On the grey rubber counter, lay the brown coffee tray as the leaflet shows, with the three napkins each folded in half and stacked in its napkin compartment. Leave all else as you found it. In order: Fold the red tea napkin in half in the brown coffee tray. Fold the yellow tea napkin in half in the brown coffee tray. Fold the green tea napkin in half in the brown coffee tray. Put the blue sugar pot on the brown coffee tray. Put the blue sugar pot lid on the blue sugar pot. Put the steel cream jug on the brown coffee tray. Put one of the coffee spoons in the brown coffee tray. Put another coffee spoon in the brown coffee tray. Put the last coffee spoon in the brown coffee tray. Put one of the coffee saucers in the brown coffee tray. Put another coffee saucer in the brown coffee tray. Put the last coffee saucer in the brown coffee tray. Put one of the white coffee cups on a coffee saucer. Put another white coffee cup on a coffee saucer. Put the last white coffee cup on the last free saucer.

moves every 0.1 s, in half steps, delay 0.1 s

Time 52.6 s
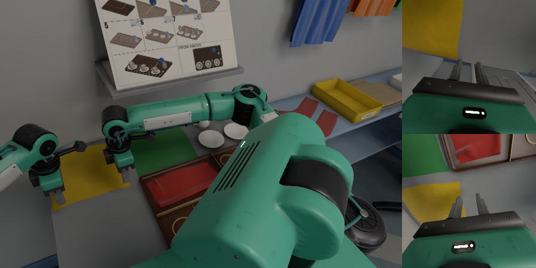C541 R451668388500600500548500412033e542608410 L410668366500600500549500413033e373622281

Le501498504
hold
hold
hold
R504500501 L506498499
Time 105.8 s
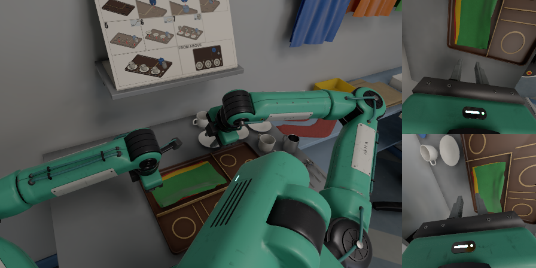C541 R518643410478588541542547422030e621602405 L471659374500596530546526415030e392625321

R460422513514500507514e466466502 L445490445495504479500
R456424516512500508500e461466500 L447492446497504478500
R454426514512500508518 L447492448497504478500
R450428515512500506500 L449494448497502478500
R448430516512500506516 L451494447498502480500
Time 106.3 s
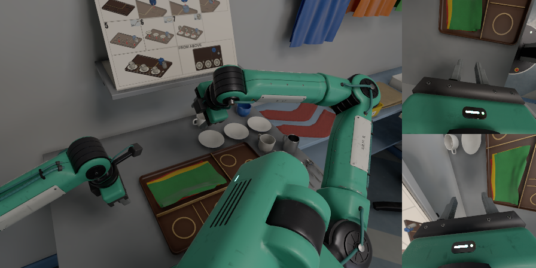C541 R506623415472582551539558428060e612593405 L457657360520595526547514413030e377631295

R442432517514500507500 L451494447498502480500
R440434517514500507516 L451494447498502480500
R436438518512500508500 L454496449498502480500
R436440518512500508507e443468492 L458496450500502480500
R448454516510500506500 L467496460498500484500
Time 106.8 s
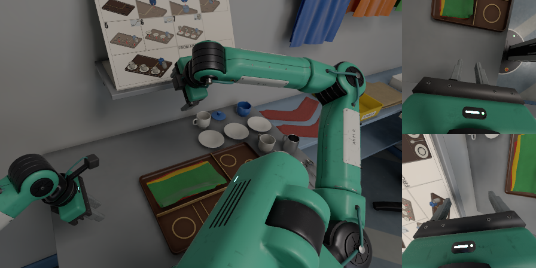C541 R490606420468574559535567434100e598584404 L444656347537590524547504412030e371637267

R465468510507500505500 L477496472500500490500
R485484507 L491496488499500494500
R508502498500500500500 L504498499500500500500
L502498498
hold
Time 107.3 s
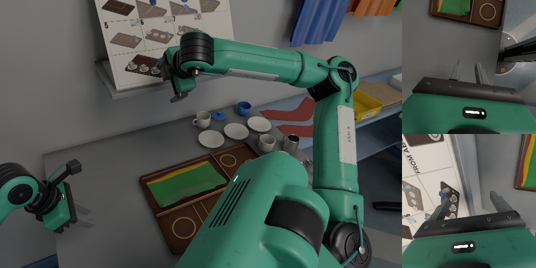C541 R484601421467572561534570437100e591581403 L440656343542587524547501412030e371638256

hold
hold
hold
hold
L500498498 B500499499
L497498497 B500498500
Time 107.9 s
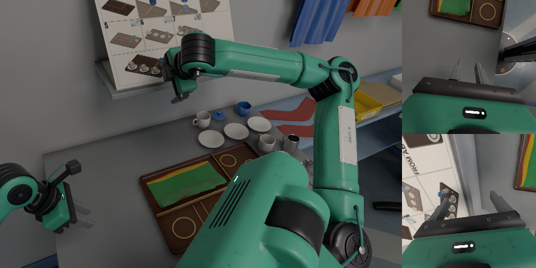C541 R484601421467572561534570437100e592581403 L441656343542587524547501412030e371638256

L497498497 B500496500
L495498497 B500495500
L493498495 B499495500
L492498494 B499495500
L490498492 B499494500
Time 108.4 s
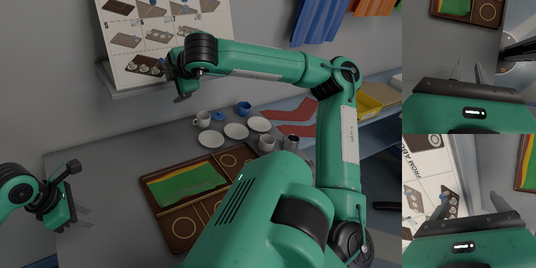C541 R486602422467572561534570437100e594581404 L441656343542587524547501412030e373638255

L488498494 B500492500
L487498495 B500491500
L486498493 B499491500
L486498491 B499490500
L483498489 B499489499
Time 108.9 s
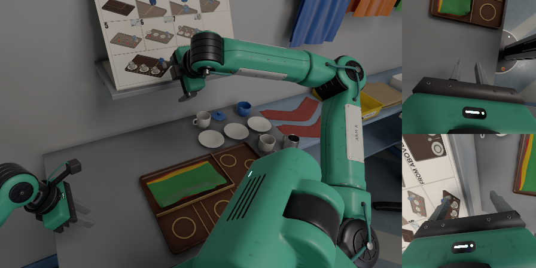C541 R490602424467572561534570437100e597581406 L440656343542587524547501412030e377637252

L482498492 B499488499
L482498492 B499488500
L481498488 B499487500
L479498488 B499487500
L477498489 B499486500
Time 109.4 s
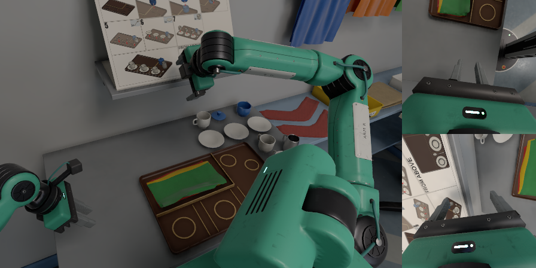C541 R496601426467572561534570437100e603581408 L441656343542587524547501412030e383637249

L475498489 B499485500
L475500487 B499485500
L477498487 B499485500
L475498487 B499484499
L473498488 B498483499
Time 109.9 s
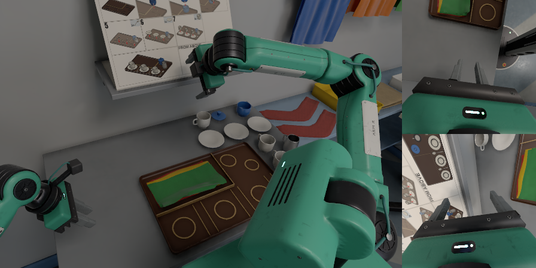C541 R503601429467572561534570437100e610581411 L441656343542587524547501412030e391636246

L473498488 B498483500
L472498486 B499483500
L470498484 B499483500
L470498486 B499483500
L472498486 B498482500
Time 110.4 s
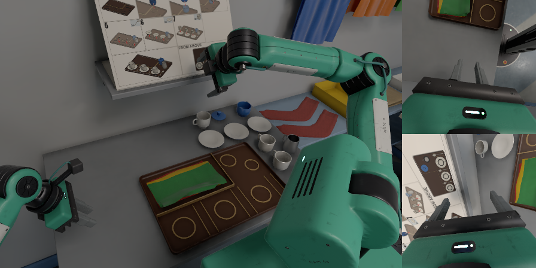C541 R511601433467572561533570437100e619581414 L441656344542588523547501412030e401635244

L472498486 B498482499
L472498486 B498482499
L470498486 B499482500
L468498487 B499482500
L470498486 B499482500
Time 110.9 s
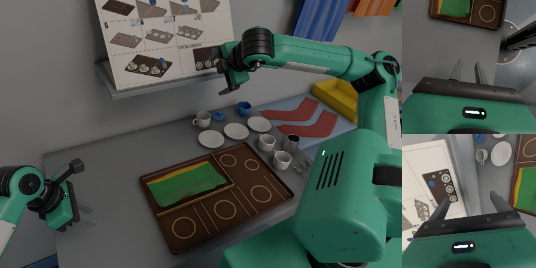C541 R520601436467572562533570437100e628581418 L442656344542588523547501412030e411634242

L472498486 B499482500
L472498486 B499483500
L472498486 B498483499
L470498486 B498483499
L473498488 B499483500
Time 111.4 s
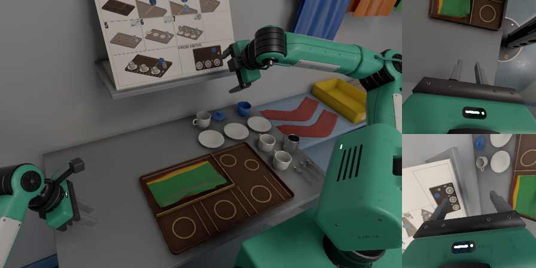C541 R529601440467572562533570437100e636581422 L442656344542588523547501412030e421633242

L475496487 B499484500
L475498487 B499484500
L475498487 B499484500
L477498489 B499485500
L477498489 B498486500
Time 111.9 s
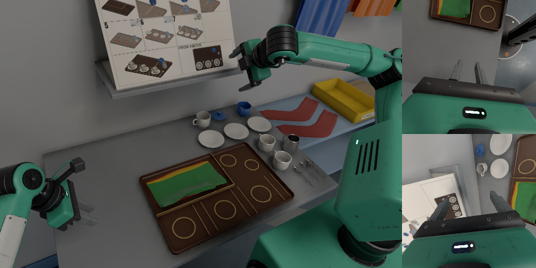C541 R537601444467572562533570437100e644581425 L442656344542588523547501412030e431632243

L477498489 B498486499
L479498488 B499487499
L481498490 B499488500
L479498490 B499488500
L481498490 B499488500
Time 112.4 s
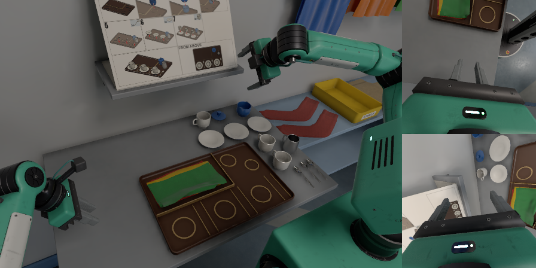C541 R544601447467572562533570436100e651581428 L443656345542588523547501412030e438632244

L486496493 B499489500
L486498493 B499490500
L486498493 B500492500
L488498492 B500492500
L490498494 B499493500
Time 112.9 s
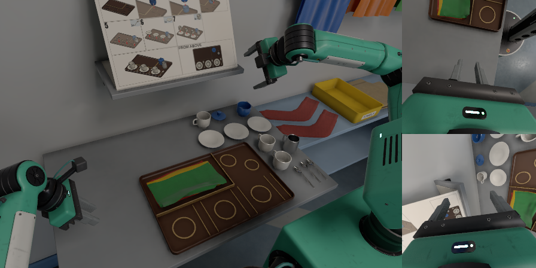C541 R549601449467572562533570436100e656581430 L443656345542588523547501412030e443632245

L493498495 B499494500
L495496495 B500495500
L493498495 B500495500
L495498497 B500496500
L497498497 B500497500
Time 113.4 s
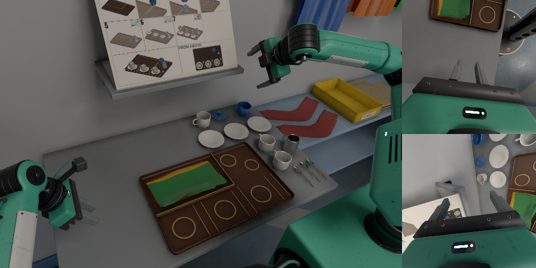C541 R552601450467572562533570436100e659581431 L443656345542588523547501412030e446631246

hold
hold
hold
R515506503501494496500
R528516508502488489500
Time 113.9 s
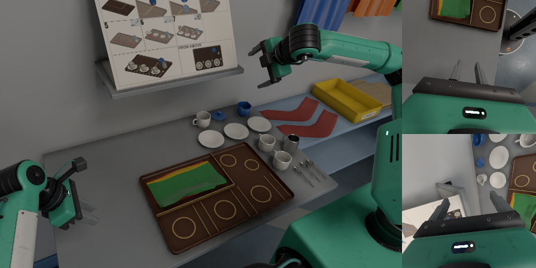C541 R552601450467572562533570436100e660581432 L443656345542588523547501412030e447631246

R542524515503482485500
R549530520502478481500
R550534524501476479500
R546536524503476479500
R542536523503476479500
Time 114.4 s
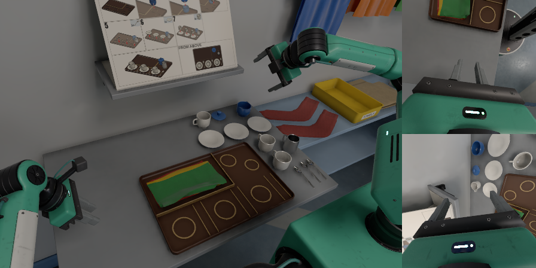C541 R562608455468575558553565445100e670587433 L443656345542588523547501412030e447631246

R540536524503474477500
R537536527503474477500
R535536527503476479500
R528538526503476479500
R525538527501476479500e513514501
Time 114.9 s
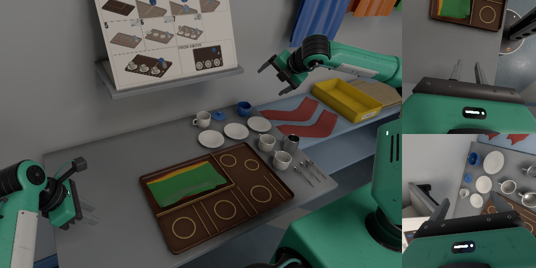C541 R571618462471580553576553462100e678594434 L443656345542588523547501412030e447631246

R518538527501474479500
R517538529500474482500
R515540531500474482500
R512542536498472484500
R509542539498472484500
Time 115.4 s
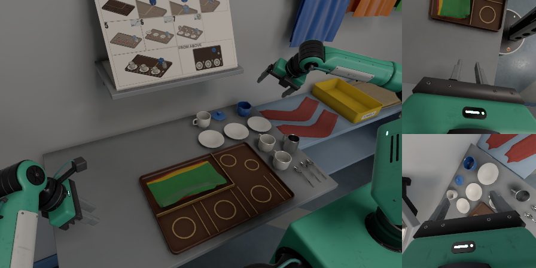C541 R576629469474584547591538482100e681599435 L443656345542588523547501412030e447632246

R509540541500472482500
R507542541500472482500
R504542544500472484500
R502544547500474484500
R500544545500474482500
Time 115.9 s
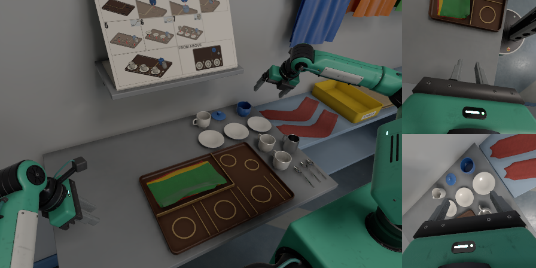C541 R577640481477589540597522507100e679604438 L443656345542588523547501412030e447632246

R497544544498472482500
R496544544498472484500
R493546543501478487500e468510511
R491546543500482490500e466514512
R487544542500484492500
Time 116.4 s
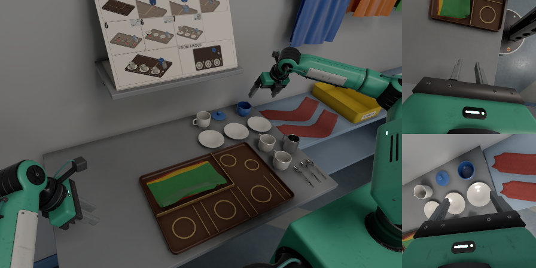C541 R575653493482592534595508530100e672608441 L443656345542588523547501412030e447632246

R483548545501486494500
R481550545501486494500
R481548543501486494500
R483536535501488496500
R489524523499492496500
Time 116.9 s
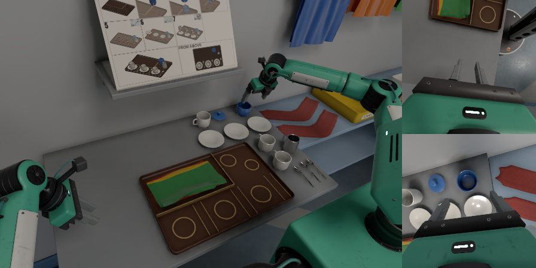C541 R570665505484594531590501543100e662614444 L443656345542588523547501412030e447632246

R496512511
hold
R502498500502500502500
hold
hold
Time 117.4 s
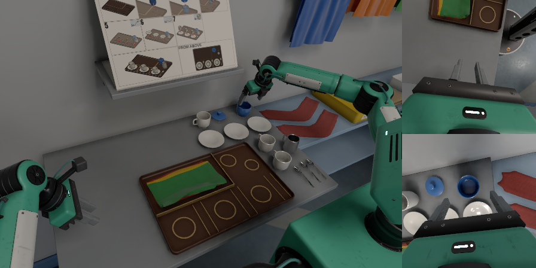C541 R568669508484594530588500547100e658616445 L443656345542588523547501412030e447632246

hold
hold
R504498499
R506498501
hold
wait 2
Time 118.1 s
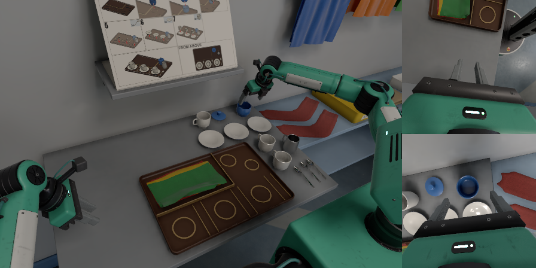C541 R569669508484594530588500547100e658617445 L443656345542588523547501412030e447632246

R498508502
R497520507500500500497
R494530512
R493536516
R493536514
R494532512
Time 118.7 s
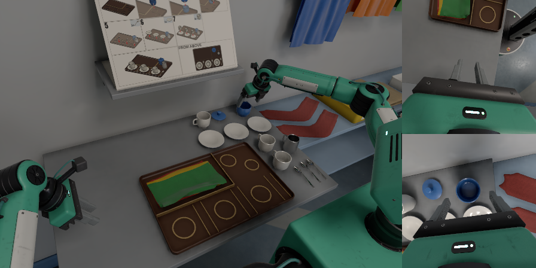C541 R567675511484594530589500547097e655620446 L443656345542588523547501412030e447632246

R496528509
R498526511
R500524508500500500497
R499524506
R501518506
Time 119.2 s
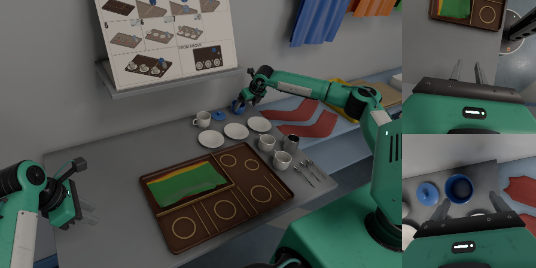C541 R565682513483594530588501547094e652624446 L443656345542588523547501412030e447632246

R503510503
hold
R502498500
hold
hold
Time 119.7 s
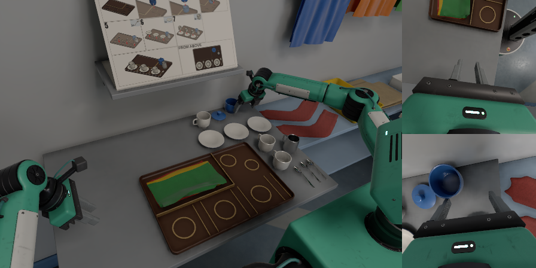C541 R565685514484594530588500547094e651625447 L443656345542588523547501412030e447632246

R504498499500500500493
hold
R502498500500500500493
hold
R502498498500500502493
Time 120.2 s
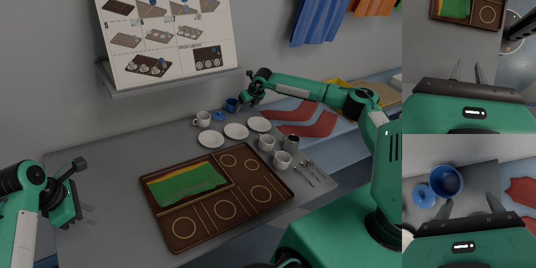C541 R565685515484594530588500547081e651625447 L443656345542588523547501412030e447632246

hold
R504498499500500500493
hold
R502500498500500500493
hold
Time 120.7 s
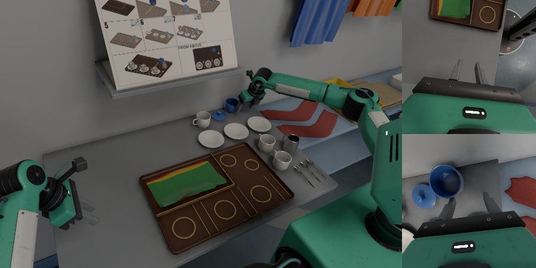C541 R565685514484594530588500547067e651625447 L443656345542588523547501412030e447632246

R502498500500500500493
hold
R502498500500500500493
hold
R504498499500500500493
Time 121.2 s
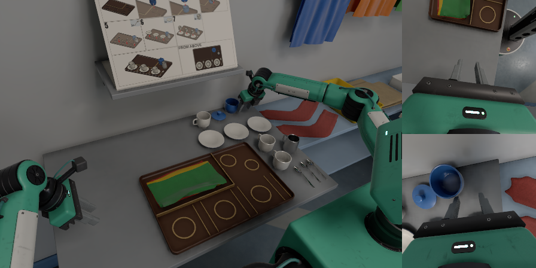C541 R565685514484594530588500547047e651625447 L443656345542588523547501412030e447632246

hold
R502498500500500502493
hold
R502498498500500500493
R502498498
